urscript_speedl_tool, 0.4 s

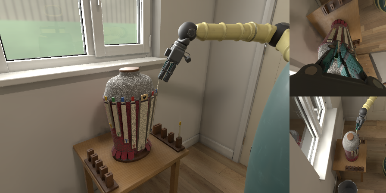R 95 213 848, -44 90 -2, -3 -3 -100, 11. Base. Camera 627, 0 35 94, 100 0 0

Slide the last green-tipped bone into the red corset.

speedl(in_tool([0.042, 0.000, 0.122, 0.00, 0.00, 0.00]), a=5)
rq_move(254)
set_base([0.000, 0.000, 0.000])
